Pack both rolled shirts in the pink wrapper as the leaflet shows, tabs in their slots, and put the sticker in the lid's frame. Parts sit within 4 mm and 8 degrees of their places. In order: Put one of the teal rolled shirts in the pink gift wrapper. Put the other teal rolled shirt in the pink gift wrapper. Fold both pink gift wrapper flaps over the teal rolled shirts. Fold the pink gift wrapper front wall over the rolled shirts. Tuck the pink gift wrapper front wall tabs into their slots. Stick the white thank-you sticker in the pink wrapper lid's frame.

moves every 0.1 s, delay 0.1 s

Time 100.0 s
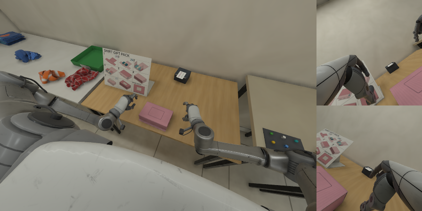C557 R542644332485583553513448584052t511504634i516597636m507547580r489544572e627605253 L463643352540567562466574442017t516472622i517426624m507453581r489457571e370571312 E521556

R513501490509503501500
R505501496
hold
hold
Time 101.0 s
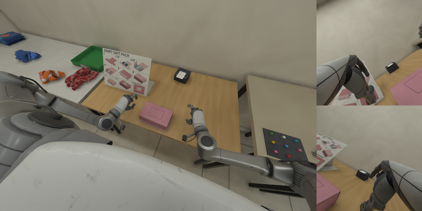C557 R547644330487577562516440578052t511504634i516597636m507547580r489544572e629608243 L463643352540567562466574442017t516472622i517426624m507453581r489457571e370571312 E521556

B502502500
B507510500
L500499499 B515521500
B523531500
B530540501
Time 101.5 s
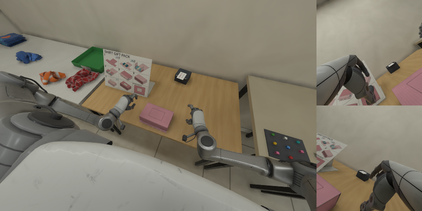C556 R546644331486577563516439578052t511504634i516597636m507547580r489544572e626608248 L463642353540567563466574443017t516472622i517426624m507453581r489457571e368571316 E521556

B534547501
B537551500
B538552500
B537551501
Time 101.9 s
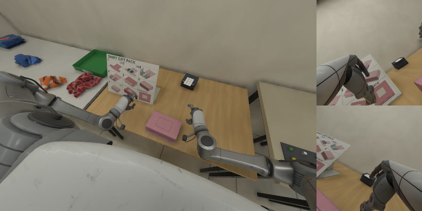C557 R547644330487577562516440578052t511504634i516597636m507547580r489544572e627608246 L463643352540567562466574442017t516472622i517426624m507453581r489457571e369571315 E521556

B535548501
B530541500
B524533500
B517523500
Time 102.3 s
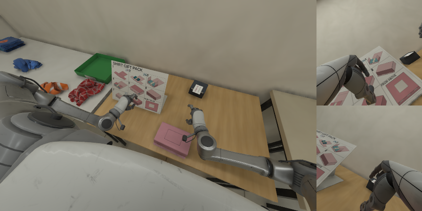C557 R547644329487577562516440578052t511504634i516597636m507547580r489544572e629608243 L463643351541567562466574442017t516472622i517426624m507453581r489457571e370571312 E521556

B509512500
hold
hold
hold
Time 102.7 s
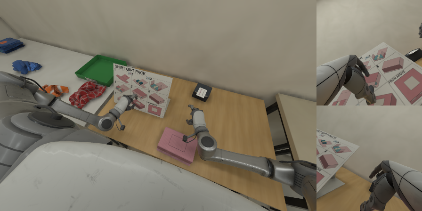C557 R547644329487577562516440578052t511504634i516597636m507547580r489544572e630608242 L464643351541567562466574442017t516472622i517426624m507453581r489457571e371571311 E521556

hold
hold
hold
hold
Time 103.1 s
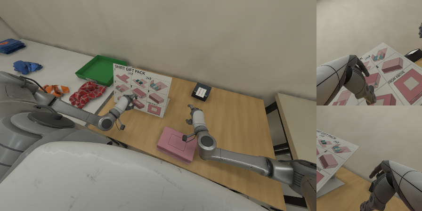C557 R547644330487577562516440578052t511504634i516597636m507547580r489544572e629608243 L463643352540567562466574442017t516472622i517426624m507453581r489457571e371571312 E521556

hold
R506499486 L512492496
R511499472 L524485495501500500500
R516500459e516492468 L536478493
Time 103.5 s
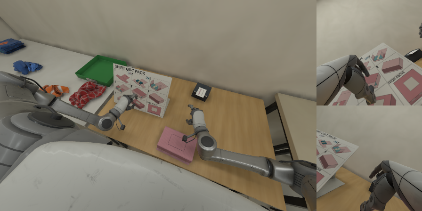C557 R548644326487577562516440578052t511504634i516597636m507547580r489544572e631608238 L466641351540567562466574442017t516472622i517426624m507453581r489457571e372572312 E521556

R519500452e518488463 L542474491502500499500
R520500448e519485459 L545472490
R520500447e518483457 L546472490502500499500
R520500448e517480457 L546472491e529527517
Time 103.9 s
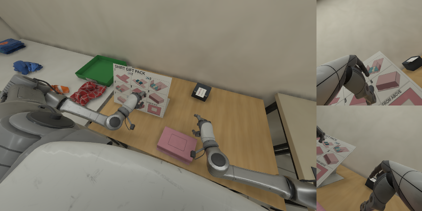C557 R555644307487577562516440578052t511504634i516597636m507547580r489544572e638602222 L483631348541566564466575444017t516472622i517426624m507453581r489457571e379581318 E521556

R520500449e515477458 L546474491502499499500e534529519
R520500448e514473459 L548477493e541531520
R520501448e512471462 L549483496502500499500e546532519
R520501448e510469464 L551491500502500499500e550531518
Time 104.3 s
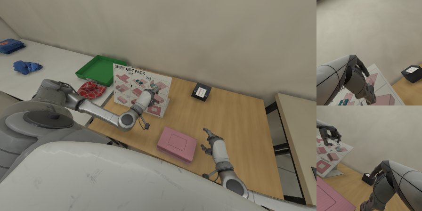C557 R564644286487577563516439578052t511504634i516597636m507547580r489544572e644591205 L503621346541564565468577445017t516472622i517426624m507453581r489457571e395594326 E521556

R519500450e508468467 L551499505502500499500e552528515
R516500456e506471473 L549509509502500499500e550524511
R512500466e504478481 L546517512502500499500e545520508
R507500480e502487490 L543524516502500499500e542517505
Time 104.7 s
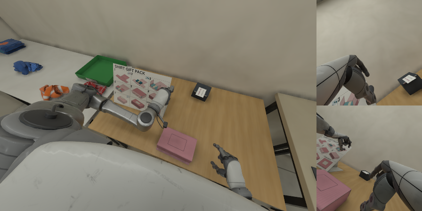C557 R571644267487577563516439578052t511504634i516597636m507547580r489544572e646580193 L524622349541562567469579447017t516472622i517426624m507453581r489457571e415604331 E521556

R502500493 L540527517502500499500e539515503
L539529518e538513501
L538529518501500499500e538512500
L538529518501500499500e539511498
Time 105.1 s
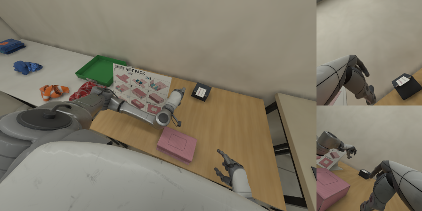C557 R572644263487577562516440578052t511504634i516597636m507547580r489544572e646578192 L541633356541560569469580449017t516472622i517426624m507453581r489457571e432611331 E521556

L539529518501500499500e540511497
L538528517501500500500e541509496
L538529517501500500500e542508494
L538529518501500499500e544506492
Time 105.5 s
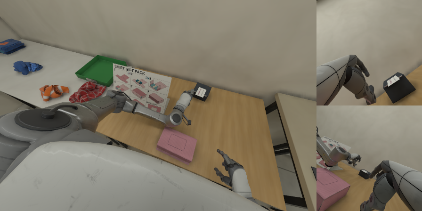C557 R572644263487577562516440578052t511504634i516597636m507547580r489544572e646578192 L558645363541558570470582450017t516472622i517426624m507453581r489457571e449615329 E521556

L537529518501500499500e546505490
L531525515
L524519512501500500500
L512510507
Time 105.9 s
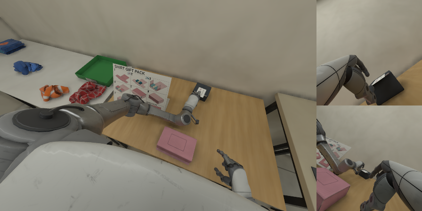C557 R572644263487577562516440578052t511504634i516597636m507547580r489544572e646578192 L574656370542556572472583452017t516472622i517426624m507453581r489457571e466617325 E521556

hold
hold
L497500500
hold
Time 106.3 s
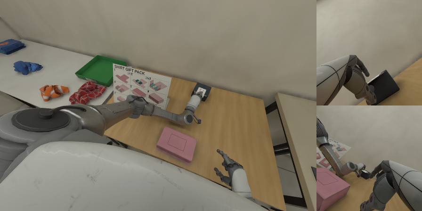C557 R572644263487577562516440578052t511504634i516597636m507547580r489544572e646579192 L576658371542556572472583452017t516472622i517426624m507453581r489457571e467617324 E521556

hold
L498500500
R498500500 L497500501
hold
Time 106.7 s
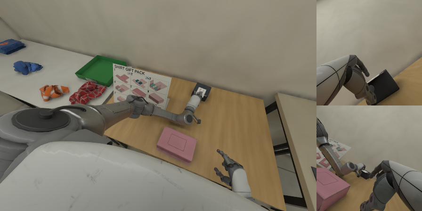C557 R572644263487577562516440578052t511504634i516597636m507547580r489544572e646579192 L575658372542556572471583452017t516472622i517426624m507453581r489457571e467617325 E521556

R498499500
hold
L499499499
L500499501
L504499508
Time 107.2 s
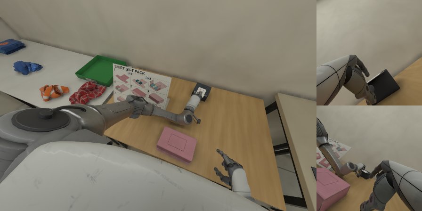C557 R571644263487577562516440578052t511504634i516597636m507547580r489544572e646579192 L575659372542556572471583452017t516472622i517426624m507453581r489457571e467617325 E521556

L508499515
L509499518
L508498516
L504498509
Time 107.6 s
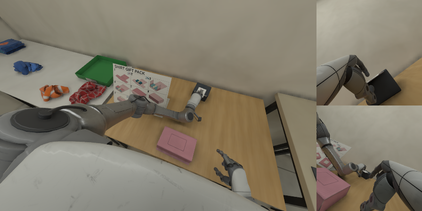C557 R571644263487577562516440578052t511504634i516597636m507547580r489544572e646579192 L579659378542556572471583452017t516472622i517426624m507453581r489457571e472615325 E521556

hold
hold
hold
hold
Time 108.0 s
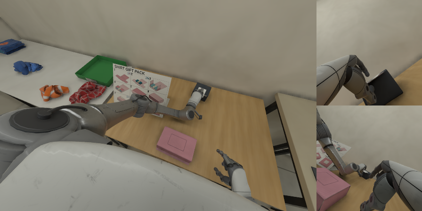C557 R571644263487577562516440578052t511504634i516597636m507547580r489544572e646579192 L580659379542556572471583452017t516472622i517426624m507453581r489457571e473615325 E521556

Li500501500
Lt501496500i501504500
Li501505500
Lt501496500i501505500
Lt500496500i500505500
Lt501496500i500505500
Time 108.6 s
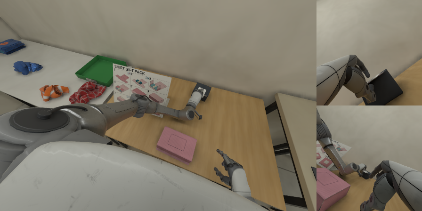C557 R571644263487577562516440578052t511504634i516597636m507547580r489544572e646579192 L580659379542556572471583452010t517468622i518431624m507453581r489457571e473615325 E521556

Lt500496500i500505500
Lt501496500i501505500
Lt501496500i501505500
Lt501496500i501505500
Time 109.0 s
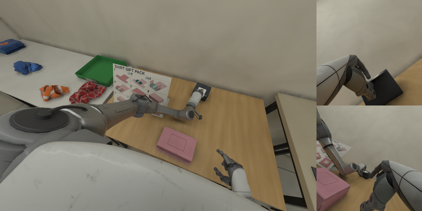C557 R571644263487577562516440578052t511504634i516597636m507547580r489544572e646579192 L580659379542556572471583452002t517463622i519437624m507453580r489457571e473615325 E521556

Lt500496501i500505500
Lt500496501i500505500
Lt501496500i500500499
Lt501494500i500500499
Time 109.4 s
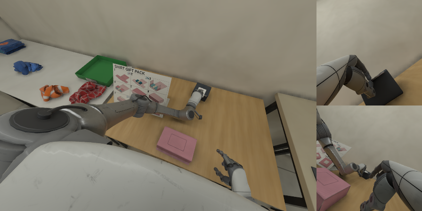C557 R571644263487577562516440578052t511504634i516597636m507547580r489544572e646579192 L580658379542556572471583452000t518460623i519441625m507453580r489457571e473615325 E521556

Lt500497499i501505498
Lt500495498i501509497m500500497r500500498
Lt501492496i502512494r500500497
Lt501490496i502512494m500500496r500500497
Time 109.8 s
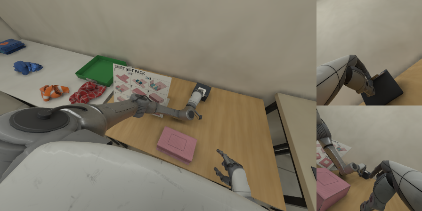C557 R572644264487577562516440578052t511504634i516597636m507547580r489544572e646579193 L580658379542556572471583452000t518457622i519441625m507453579r489457570e473614325 E521556

L500500500t501491496m500500497r500500497
L499500499t500492497m500500497r500500497
L499499499t500493497m500500497r500500497
L499498499t500493497m500500497r500499497
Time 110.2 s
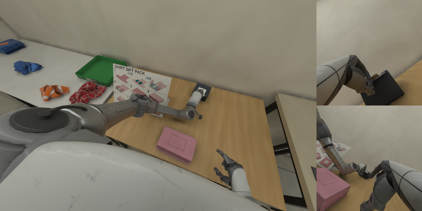C557 R572644264487577562516440578052t511504634i516597636m507547580r489544572e646579192 L580658380542556572472583452000t519455621i519442624m507452575r489457566e473614325 E521556

L499497499t500493497m500500497r500499497
L499496499t500493497m500500497r500499497
L499495498t500493498m500500497
L499494498t500493498m500500497r500499498
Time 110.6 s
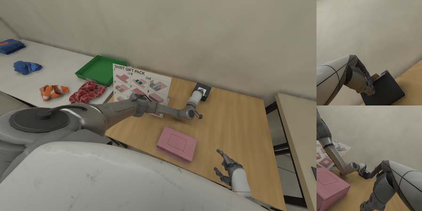C557 R571644263487577562516440578052t511504634i516597636m507547580r489544572e646579192 L580657380542556572471583452000t519455621i519443624m507452571r489455562e472614325 E521556

L499493498t500493497m500499497
L498488496t500493497r500498499e497495506
L496481494t500492497i502511494
L493472490t500492497
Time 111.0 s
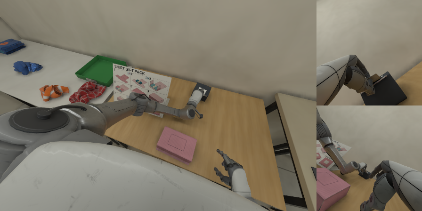C557 R571644263487577562516440578052t511504634i516597636m507547580r489544572e646579192 L580653379542556572471583452000t519455621i519443624m507451568r489454560e470612328 E521556

L489463483500501500500t500492497
L484457476500504500500t500492497e471490515
L481456471500509500500t500492497e465486518
L478460468500513501500t500492497e461482520
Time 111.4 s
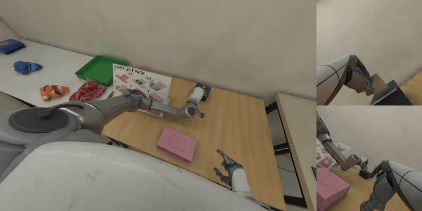C557 R571644263486577562516440578052t511504634i516597636m507547580r489544572e646579192 L575638371544557570469582453000t519455621i519444624m507451568r489453560e458609334 E521556

L477463465500517502500t500492497e458478520
R499499500500501500500 L476465465500519502500t500492497e458474519
L476465464499520501500t500492497e459470518
L476466464499520501500t500493497e461468516
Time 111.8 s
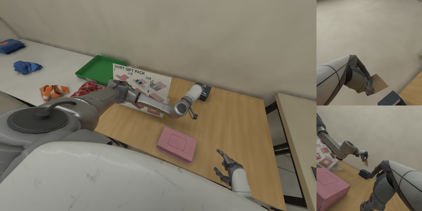C557 R572644264487577563517440578052t511504634i516597636m507547580r489544572e646579192 L566623356558558557456581461000t519455621i519444624m507451568r489453560e441599342 E521556

L476466464499520502500t500493497e463466513
L477470465499520502500t500492497e465467510
L477477465499520502500t500492498e466470507
L477486464499521502500t500492498e467474503
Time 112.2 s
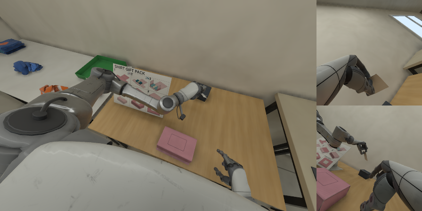C557 R572644264487577563517440578052t511504634i516597636m507547580r489544572e646579192 L559612343568560541446580472000t519455621i520444624m507451568r489453560e430589345 E521556

L477493465499520502500t500492497e469481498
L477502465499520502500t500492497e470490494
L477511465499521502500e471498490
L478520464499521502500e473508486
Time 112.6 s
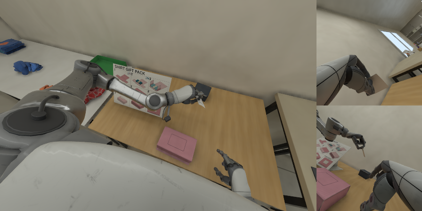C557 R572644264487577563517440578052t511504634i516597636m507547580r489544572e646579192 L549609326576563518438578490000t519455622i520444624m507451568r489453560e414581344 E521556

L478527465499521502500e480506488
L478534465498520503500e493490501
L479537466498520504500e513470517
L480537466499521504500e533456529
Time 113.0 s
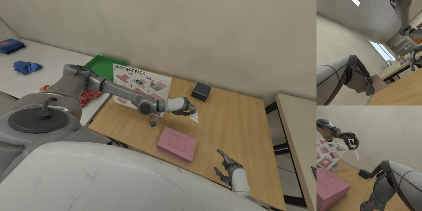C557 R572644264487577563517440578052t511504634i516597636m507547580r489544572e647579192 L540620310576565497436576507000t519455622i520444624m507451568r489453560e411579343 E521556

L480536466499521504500e553450534
L480536467499520504500e567457530
R499500499 L481536471499518504500e570470522
L486535480500513504500e556488512
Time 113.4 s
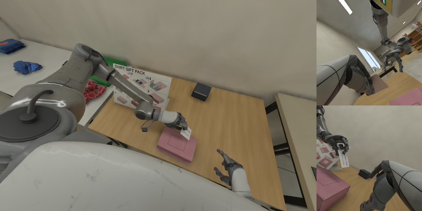C557 R572644264487577563517440578052t511504634i516597636m507547580r489544572e646579192 L532635296571567476438575523000t519455622i520444624m507451568r489453560e433564354 E521556

L492533490500507503500e536504504
L497523496e520509500
L498511499
hold
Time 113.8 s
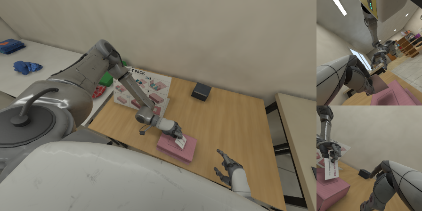C557 R572644263487577563517440578052t511504634i516597636m507547580r489544572e646579192 L529646291566568469438573528000t519455622i520444624m507451568r489453560e442566355 E521556

hold
L499503500496496500500
L499507500493492500500
L498509500493492500500e494518495
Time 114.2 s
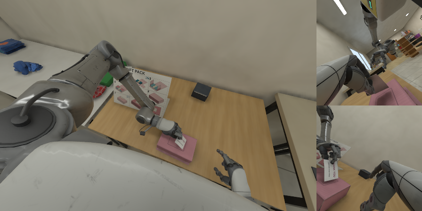C557 R572644264487577563517440578052t511504634i516597636m507547580r489544572e646579192 L529647292567568469437573526000t519455622i520444624m507451568r489453560e442567354 E521556

L496510501495495501500e500511497
L494511502498498502500e501504499
L492510503501499503500e499500500
L491510502503499506500
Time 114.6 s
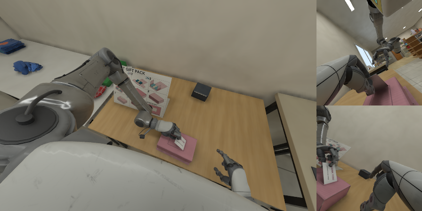C557 R572644264487577563517440578052t511504634i516597636m507547580r489544572e646579192 L528652293568567469434574516000t519455622i520444624m507451568r489453560e440573353 E521556

L492511502504500509500
L494510501505500510500
L496509501506500511500t500493498
L498509500505500511500t500493498
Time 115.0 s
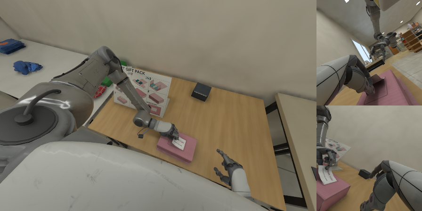C557 R572644264487577563517440578052t511504634i516597636m507547580r489544572e646579192 L525657294559577474425564519000t519455622i520444624m507451568r489453560e440570353 E521556

L499507500504500510500t500492498
L499506499504500507500t500492497
L499505499503500505500
L499503499
